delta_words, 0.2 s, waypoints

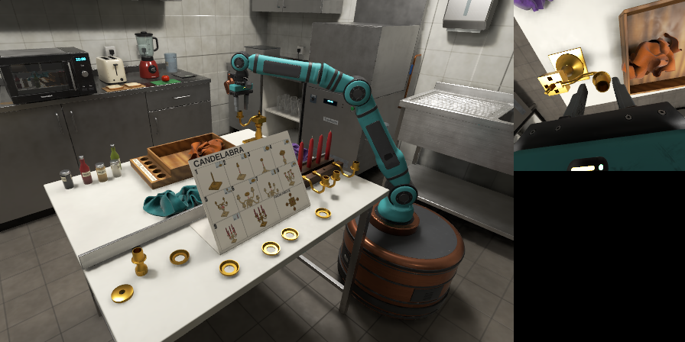R -69 436 1482, 0 100 0, -77 0 -64, 46. Base. Camera 663, 1 47 88, 100 -2 0

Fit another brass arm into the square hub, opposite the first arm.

R right 42 up 9 near 27 ccw 4 B500500500
